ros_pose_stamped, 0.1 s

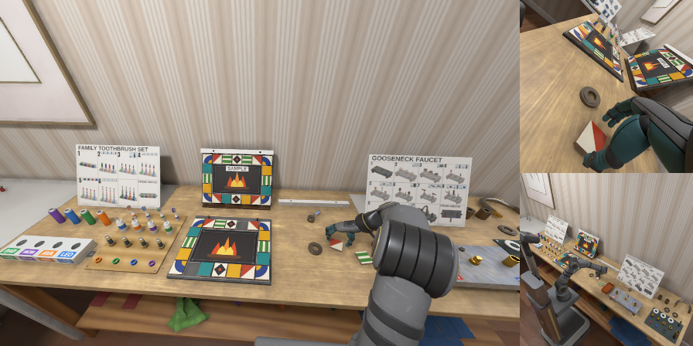R 453 -106 34, 1 2 -100, 39 92 2, 53, tips 13 6 105, 18 72 106, 3 72 105. Base. Camera 28 164 615, 83 6 -55, 7 -100 0
pose: {position: {x: 0.4532, y: -0.1063, z: 0.0336}, orientation: {x: 0.200, y: 0.980, z: 0.010, w: 0.002}}
gripper: {position: 0.0532}
thumb: {thumb_x: 0.0125, thumb_y: 0.0061, thumb_z: 0.1047}
index: {index_x: 0.0180, index_y: 0.0722, index_z: 0.1057}
middle: {middle_x: 0.0032, middle_y: 0.0717, middle_z: 0.1053}
base: {forward: 0.0000, left: 0.0000, turn_left: 0.000}

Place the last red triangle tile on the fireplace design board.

pose: {position: {x: 0.4530, y: -0.1062, z: 0.0193}, orientation: {x: 0.200, y: 0.980, z: 0.009, w: 0.002}}
gripper: {position: 0.0533}
thumb: {thumb_x: 0.0126, thumb_y: 0.0056, thumb_z: 0.1046}
index: {index_x: 0.0179, index_y: 0.0730, index_z: 0.1057}
middle: {middle_x: 0.0032, middle_y: 0.0719, middle_z: 0.1053}
base: {forward: 0.0000, left: 0.0001, turn_left: 0.000}
